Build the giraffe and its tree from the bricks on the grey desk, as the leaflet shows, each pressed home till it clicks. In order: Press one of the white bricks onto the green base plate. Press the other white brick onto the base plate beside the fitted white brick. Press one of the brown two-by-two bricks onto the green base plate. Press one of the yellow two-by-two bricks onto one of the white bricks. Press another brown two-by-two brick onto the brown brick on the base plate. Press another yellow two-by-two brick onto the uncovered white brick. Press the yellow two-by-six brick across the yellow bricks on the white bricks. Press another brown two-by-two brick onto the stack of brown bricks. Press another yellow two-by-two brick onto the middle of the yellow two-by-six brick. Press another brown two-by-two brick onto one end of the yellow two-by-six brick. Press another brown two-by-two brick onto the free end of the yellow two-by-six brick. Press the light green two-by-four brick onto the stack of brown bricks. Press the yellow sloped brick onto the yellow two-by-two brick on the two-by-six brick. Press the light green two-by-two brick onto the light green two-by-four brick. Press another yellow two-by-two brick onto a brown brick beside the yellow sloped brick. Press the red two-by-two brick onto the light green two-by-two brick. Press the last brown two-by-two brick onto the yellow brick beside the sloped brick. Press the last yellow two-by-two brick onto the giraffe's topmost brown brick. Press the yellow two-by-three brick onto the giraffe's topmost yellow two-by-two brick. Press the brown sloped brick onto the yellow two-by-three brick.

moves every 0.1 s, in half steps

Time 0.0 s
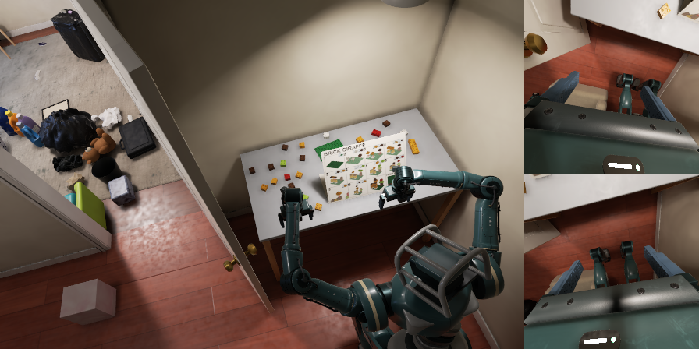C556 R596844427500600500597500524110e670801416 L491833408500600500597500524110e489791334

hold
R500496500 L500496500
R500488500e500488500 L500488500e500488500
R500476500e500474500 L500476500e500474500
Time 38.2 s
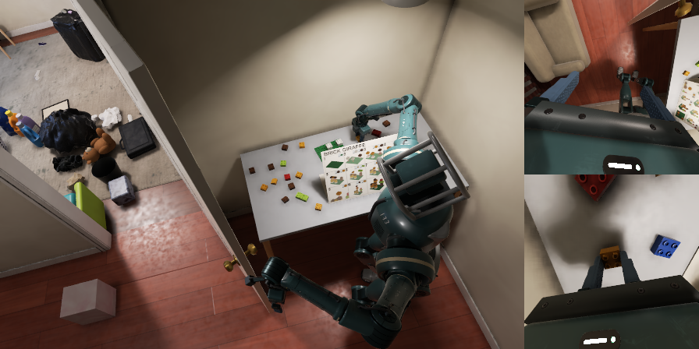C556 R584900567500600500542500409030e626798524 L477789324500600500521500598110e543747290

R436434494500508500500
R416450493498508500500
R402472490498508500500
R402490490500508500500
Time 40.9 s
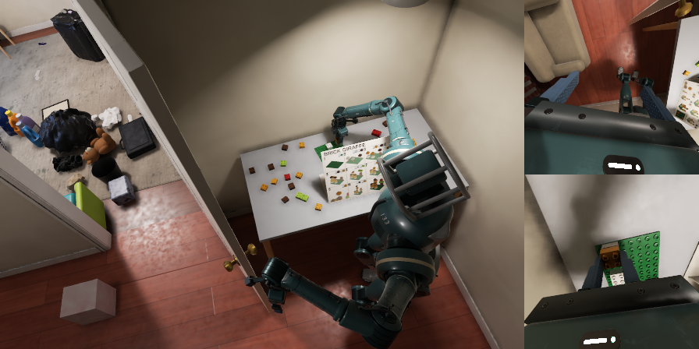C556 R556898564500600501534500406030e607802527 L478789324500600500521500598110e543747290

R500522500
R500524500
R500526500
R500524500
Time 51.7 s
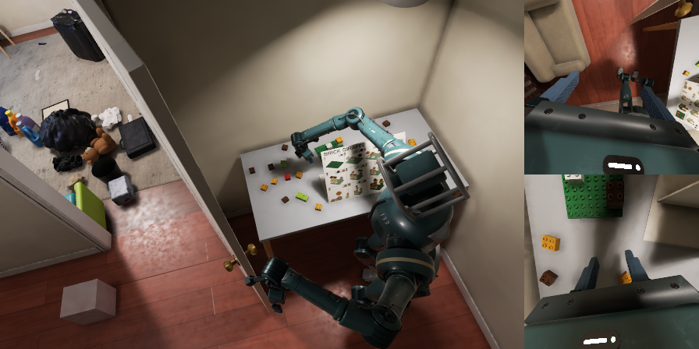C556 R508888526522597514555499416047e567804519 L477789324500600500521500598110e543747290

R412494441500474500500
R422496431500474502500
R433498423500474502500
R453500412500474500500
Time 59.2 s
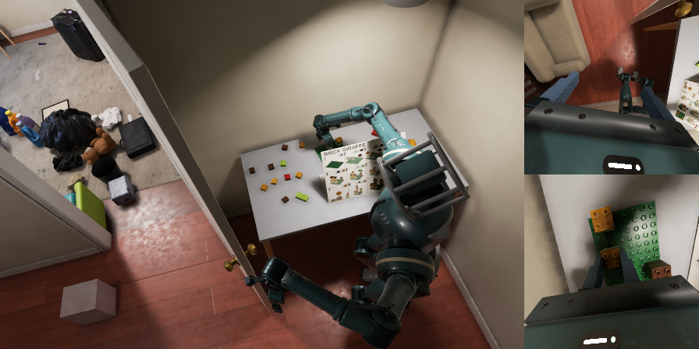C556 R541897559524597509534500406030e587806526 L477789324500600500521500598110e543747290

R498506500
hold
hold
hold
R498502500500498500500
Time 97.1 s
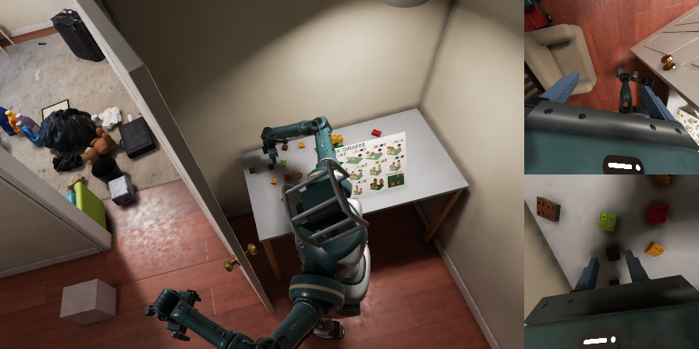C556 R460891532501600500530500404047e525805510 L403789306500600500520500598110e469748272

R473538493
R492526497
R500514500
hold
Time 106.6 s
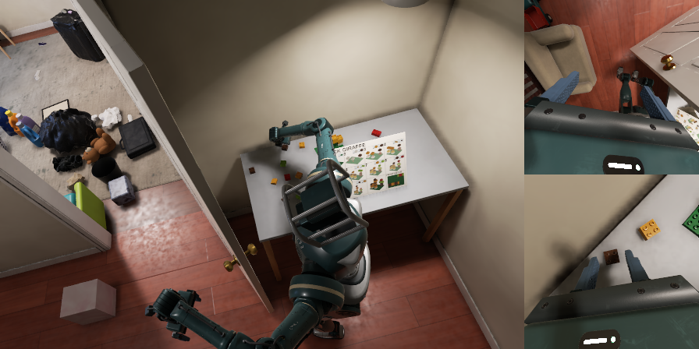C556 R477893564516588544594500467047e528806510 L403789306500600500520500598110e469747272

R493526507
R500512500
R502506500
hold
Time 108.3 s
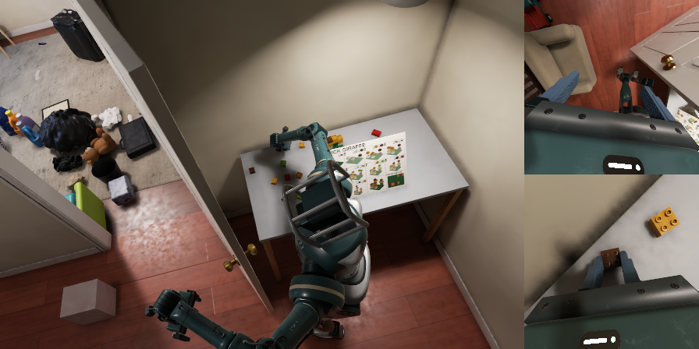C556 R477905565515588544594500467030e521812509 L403789306500600500520500598110e469748272

R502490498500502500500
R506472499500504500500
R522442500500512500500
R545424499498522500500
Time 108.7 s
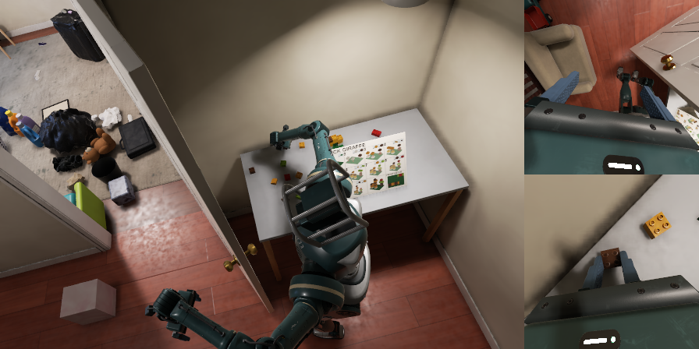C556 R479899565517588544593500464030e524808509 L403789306500600500520500598110e469748272

R569424499498528500500
R589438501500532500500
R599450500500534500500
R606458499500536500500
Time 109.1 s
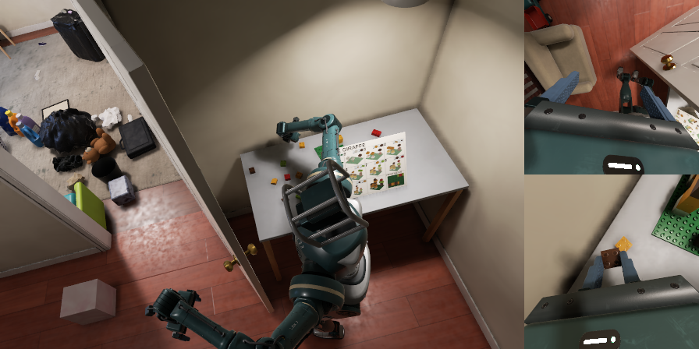C556 R496885565526588539583500444030e539800509 L403789306500600500520500598110e469748272

R608466500498536500500
R608472500498536500500
R609476500500536500500
R612480499500536498500e552476482
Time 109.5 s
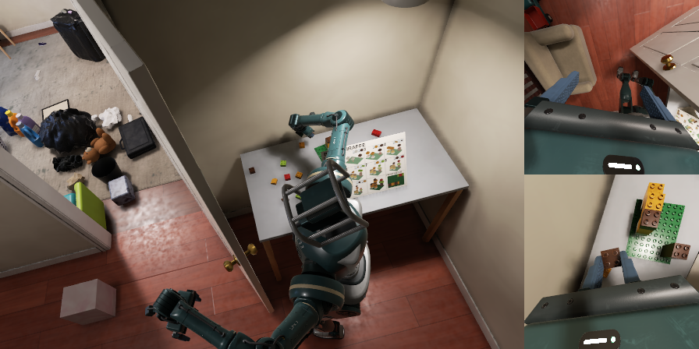C556 R518879565535589530566500425030e551793507 L403789306500600500520500598110e469748272

R612482499500534500500e550482482
R610486498498534500500
R612492499498532500500
R608498500500530500500
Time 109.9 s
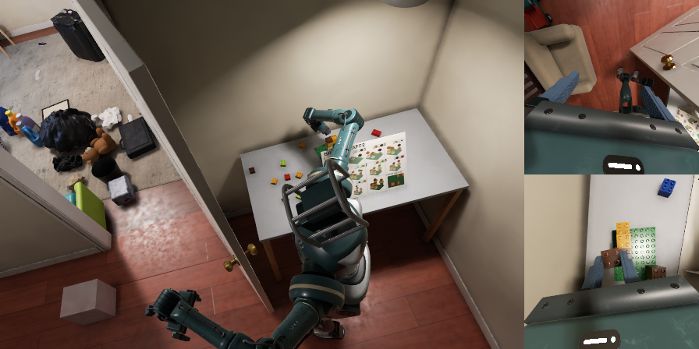C556 R541876565541589520546499411030e560789503 L403789306500600500520500598110e469747272

R591510501500522500500
R567520501500514500500
R535522500
R512516500500502500500e500510502
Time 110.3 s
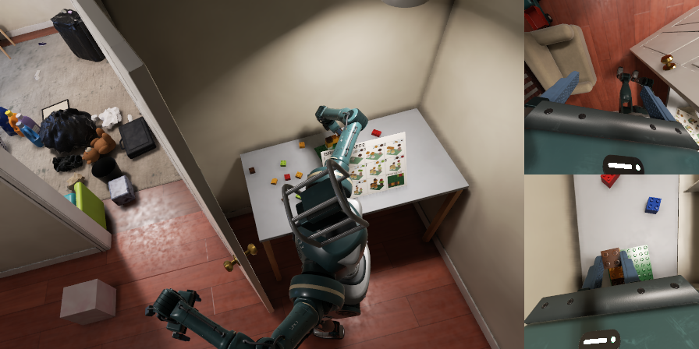C556 R556880565543589516535499406030e562788501 L403789306500600500520500598110e469747272

R500512500
R498508500
hold
R500502500
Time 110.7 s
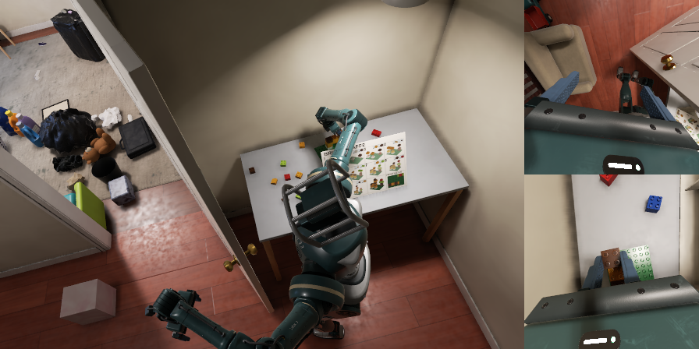C556 R556881565543589515535499406030e562789502 L403789306500600500520500598110e469748272

hold
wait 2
R500506500500502498500
R502514500501502496500
R502520500
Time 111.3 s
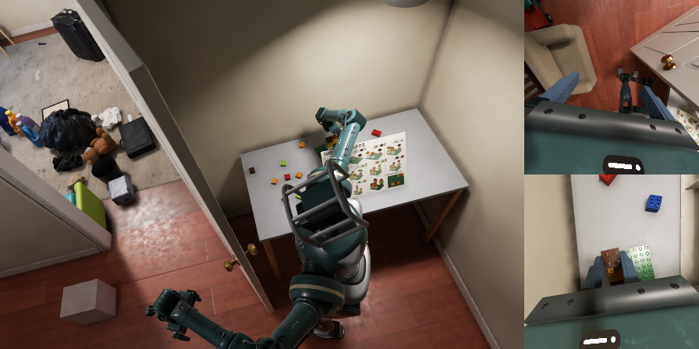C556 R556883565544588515534499406030e561790502 L403789306500600500520500598110e469748272

R502522500
R500520500
R498518500
R498512500
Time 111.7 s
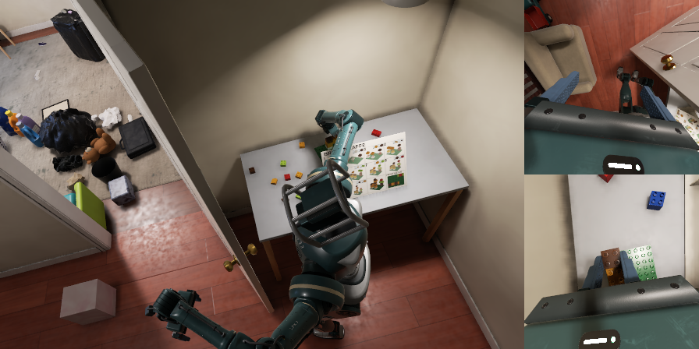C556 R556887565545588515534499406030e558791504 L403789306500600500520500598110e469748272

R498508500
R500506500
R500506500
hold
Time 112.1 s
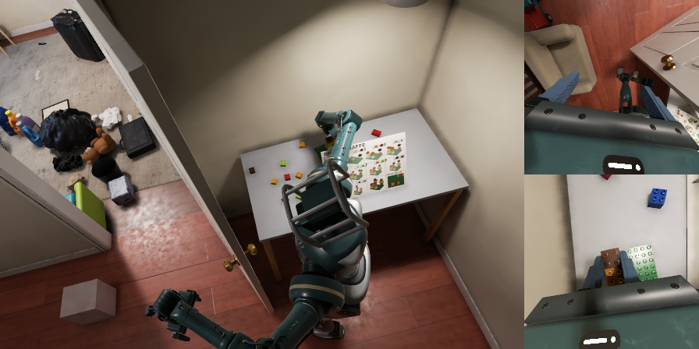C556 R556888565545588515534499406030e557792504 L403789306500600500520500598110e469748272

R500504500
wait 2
R500510500
R502516500
R504522501
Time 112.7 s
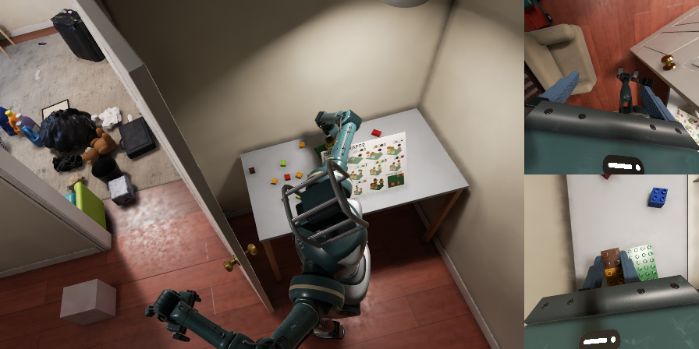C556 R556889565545588516534499406030e557792504 L403789306500600500520500598110e469748272

R504522503
R504524503
R504522501
R502512500
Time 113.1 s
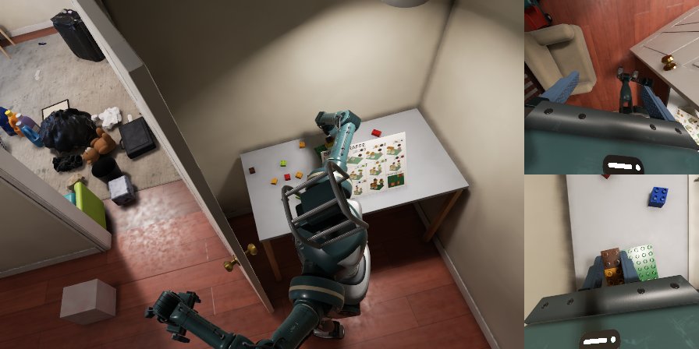C556 R556889565545588516534499406030e556792505 L403789305500600500520500598110e469748272

R500502500500500500517
R498500500
R500498500
hold
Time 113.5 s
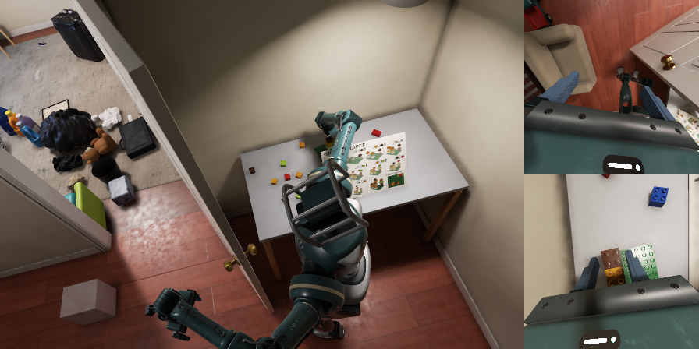C556 R556889565545588516534499406047e557792504 L403789306500600500520500598110e469748272

hold
hold
R500484500
R494468497500502502500
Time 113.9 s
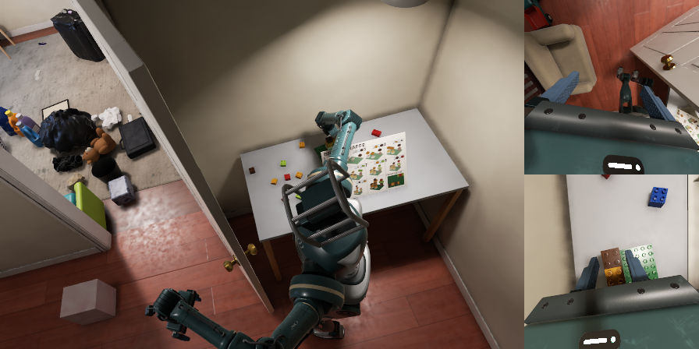C556 R556888565545588516534499406047e558791504 L403789306500600500520500598110e469748272

R471460479499508504500
R442462458497514508500e524492488
R423474440496520512500
R416488431498524514500
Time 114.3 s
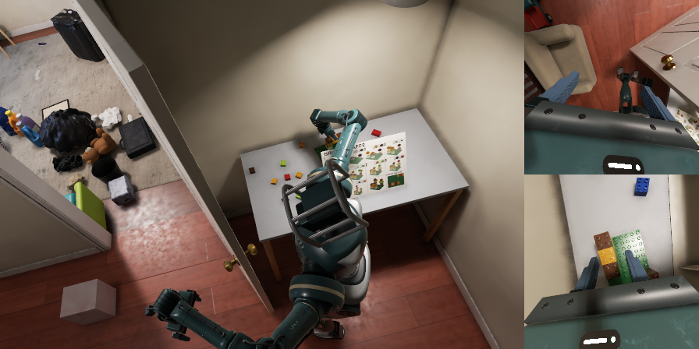C556 R546880557541591510525499403047e562789502 L403789306500600500520500598110e469748272

R416498423498526514500
R418500419498526514500
R421502416497528516500
R425504412499528516500e511508496
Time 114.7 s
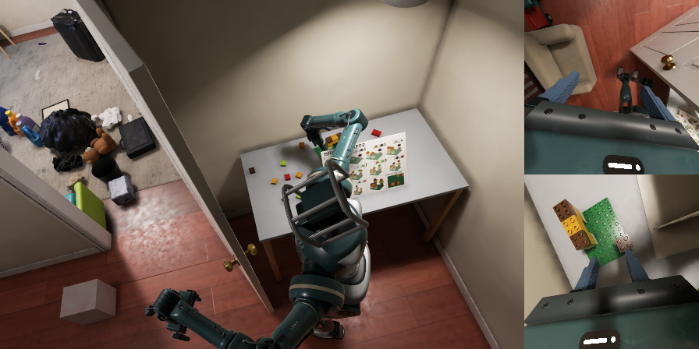C556 R529880541533594502507500400047e563788501 L403789306500600500520500598110e469748272

R428508411499528518500e513506494
R432510409501528518500
R437510406501530516500
R439510405501530516500
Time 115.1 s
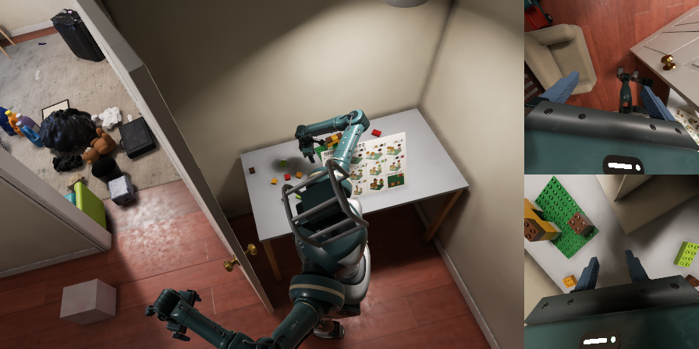C556 R515881522521598497486500401047e564789500 L403789306500600500520500598110e469748272

R443512403501528516500
R448516402504528515500e497508504
R452518401504528515500e495512505
R456520401506528515500
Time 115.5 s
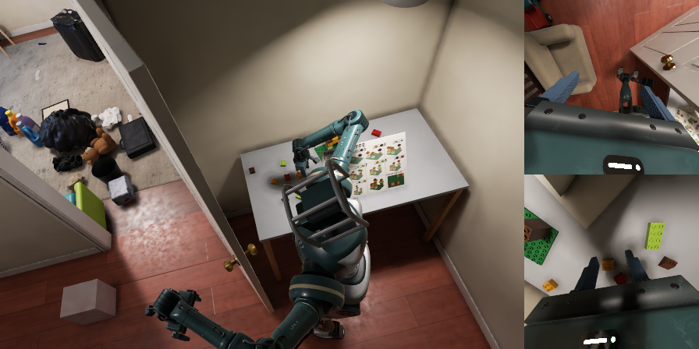C556 R504884501510599497467500406047e563790501 L403789306500600500520500598110e469747272

R462526400506526513500
R470534404504522513500
R478542423502518511500
R487544447503514507500
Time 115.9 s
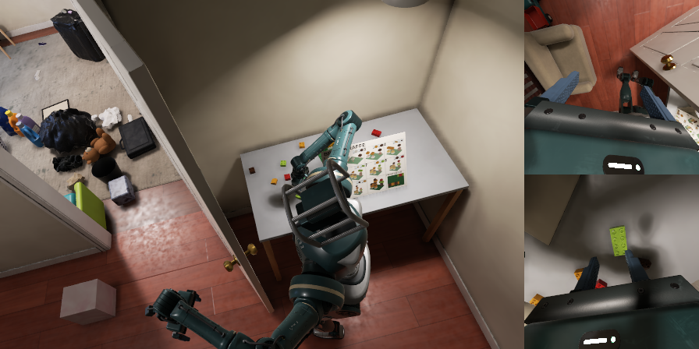C556 R498891482501600499453500412047e556793505 L403789306500600500520500598110e469747272

R494536473
R498524489
R500514500
R500506502
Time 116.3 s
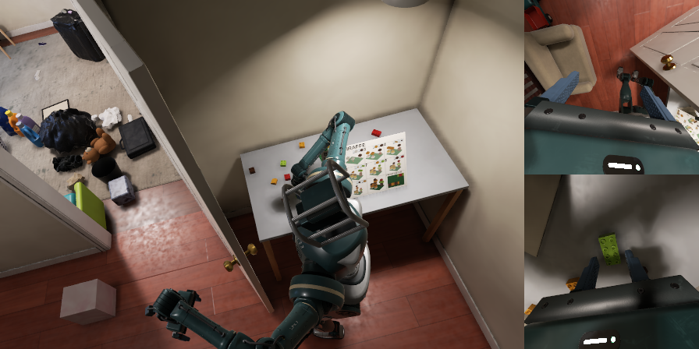C556 R497897478500600500450500414047e550796507 L403789306500600500520500598110e469747272

hold
hold
R502516502
R501532504
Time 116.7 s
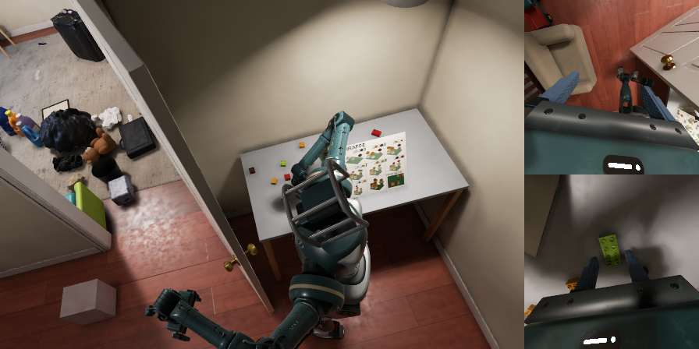C556 R497898478500600500450500414047e549796507 L403789306500600500520500598110e469747272

R501540504
R500536502500500500460
R500528500500500500460
R502516500500500500460
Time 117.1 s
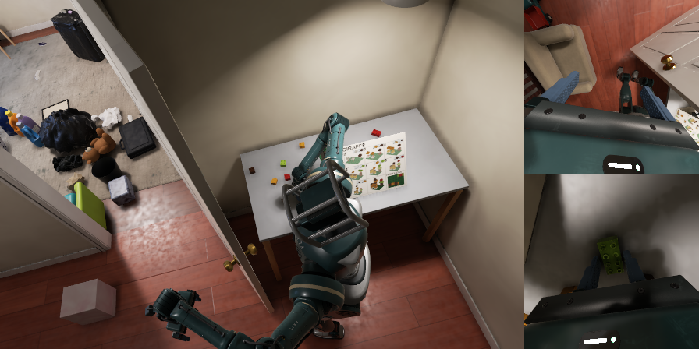C556 R497905479500600500450500414037e544799508 L403789306500600500520500598110e469747272

R500508500500500500463
hold
hold
hold
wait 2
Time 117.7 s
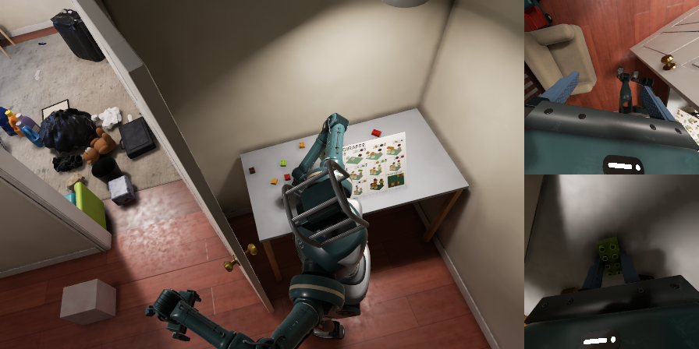C556 R497906479500600500450500414030e544799509 L403789306500600500520500598110e469747272

R500486502500498500500
R499468508500496500500
R491444531500488500500
R482432558500478500500
